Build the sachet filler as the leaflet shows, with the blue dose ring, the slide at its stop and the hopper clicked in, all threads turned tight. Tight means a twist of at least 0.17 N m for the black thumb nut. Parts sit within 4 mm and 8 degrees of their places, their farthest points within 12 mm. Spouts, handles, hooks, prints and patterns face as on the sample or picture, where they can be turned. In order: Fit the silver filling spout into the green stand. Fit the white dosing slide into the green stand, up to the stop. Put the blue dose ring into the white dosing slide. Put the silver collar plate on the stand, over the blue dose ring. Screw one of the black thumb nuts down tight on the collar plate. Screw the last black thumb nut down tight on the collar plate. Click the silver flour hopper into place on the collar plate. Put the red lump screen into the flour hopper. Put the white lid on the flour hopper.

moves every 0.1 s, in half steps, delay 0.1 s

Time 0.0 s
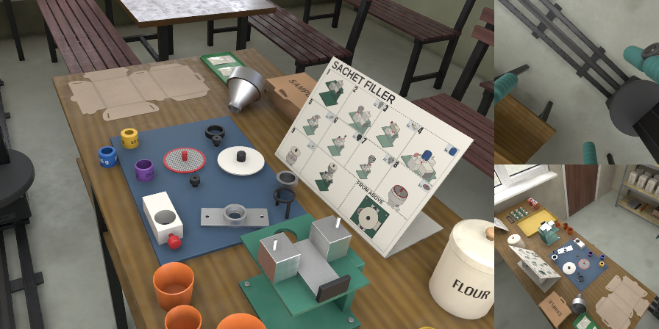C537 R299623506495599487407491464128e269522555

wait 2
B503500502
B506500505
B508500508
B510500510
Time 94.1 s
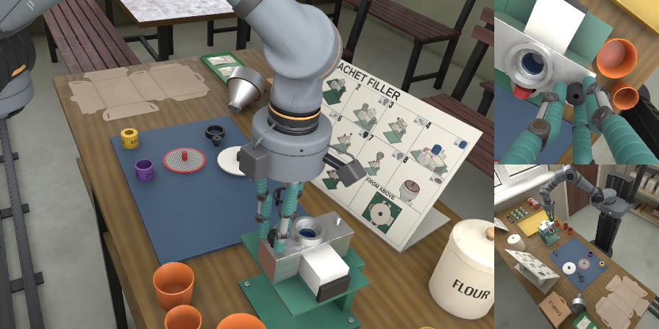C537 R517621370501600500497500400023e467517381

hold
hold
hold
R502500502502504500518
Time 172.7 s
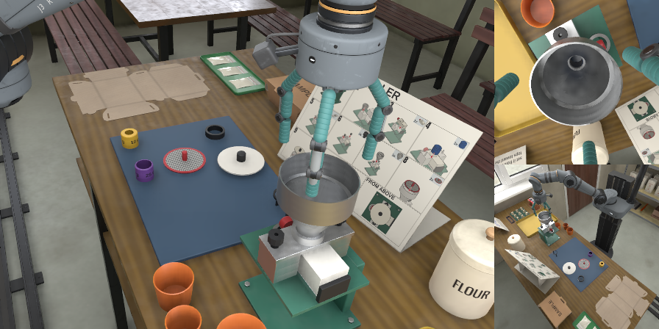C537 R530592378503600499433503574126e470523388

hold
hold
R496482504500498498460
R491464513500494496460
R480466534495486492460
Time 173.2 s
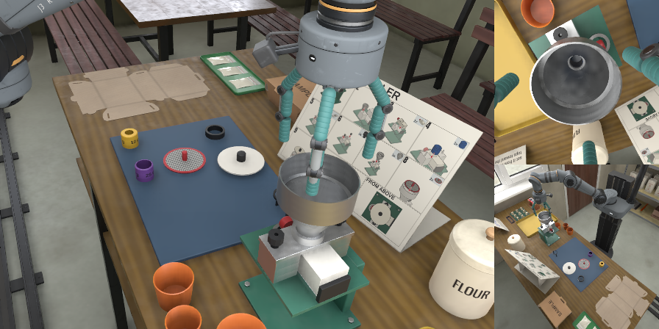C537 R530589378504600499432503573124e468521389

R467480552491478487460e433460564
R461496567488472483460e416464578
R457510571486470483460
R457520567486470485460
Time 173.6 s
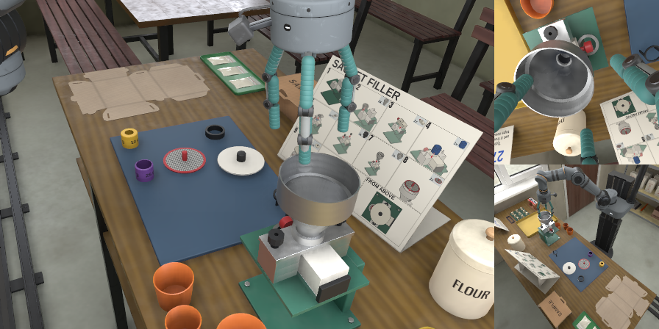C537 R524586388514599495423513562095e456514399

R459526565484470486460
R459530567484470486460
R457534571485470488468
R456536573483468488500
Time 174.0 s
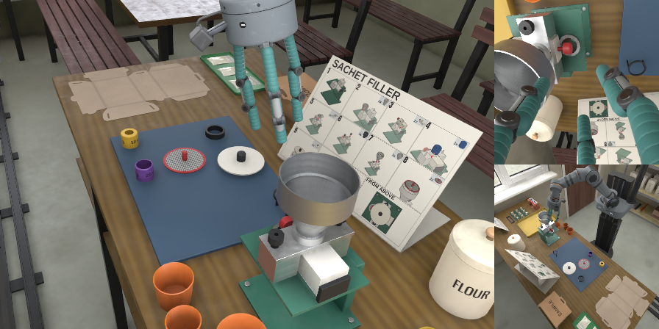C537 R515591403527596489413529540059e437509413

R455538571481468488500
R456542573481470490500
R454544575483470492500
R452546576483468494500
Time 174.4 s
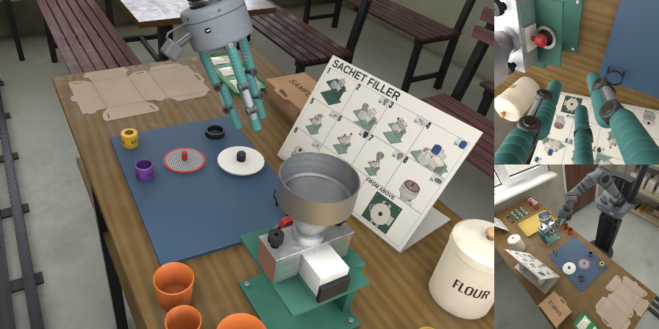C537 R505600419539591484410541514036e424508424

R452548576481468496500
R452548578482468498500
R450548580482468498500e465534546
R450550580484468498500e465536544
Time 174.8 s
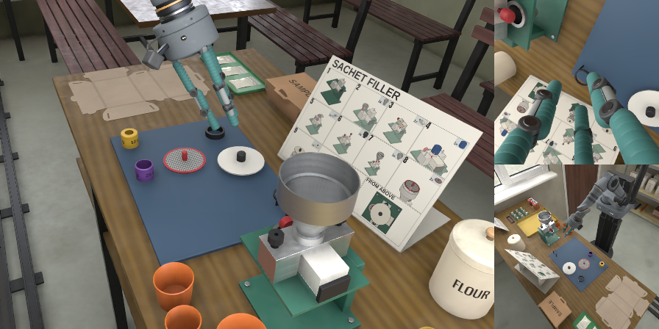C537 R493612438547587483412544483036e414514436

R450550578484470500500e471536545
R450552578484470502500e477538549
R452554578484470504500e475542547
R452556578486468504500e479542547
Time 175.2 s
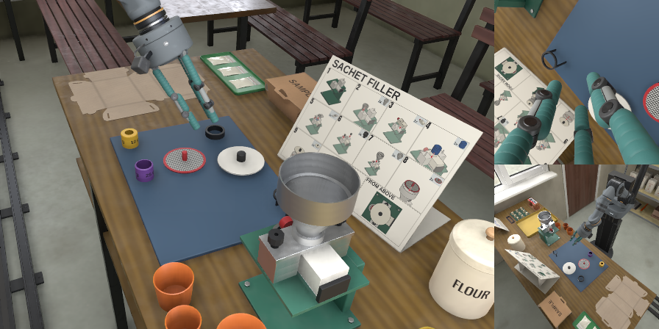C537 R484622454550585483418541460036e409520444

R450558576486468504500
R452560576489470505500
R456562573489472505500
R459566565490474505500
